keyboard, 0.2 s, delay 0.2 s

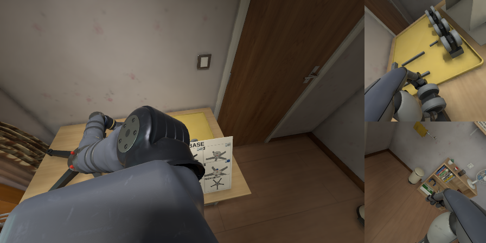R 489 240 -244, 0 100 0, 95 0 32, 96, tips 15 -12 123, 21 106 124, 4 106 125, -13 107 122, -28 104 102. L -332 699 491, -1 100 -4, -94 -2 -34, 40, tips 15 -17 124, 23 -72 125, 6 -72 125, -10 -43 56, -22 -42 51. Base. Head 72 48. Camera 771, 0 74 67, 100 0 0

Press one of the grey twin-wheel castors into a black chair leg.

L> r12 x15
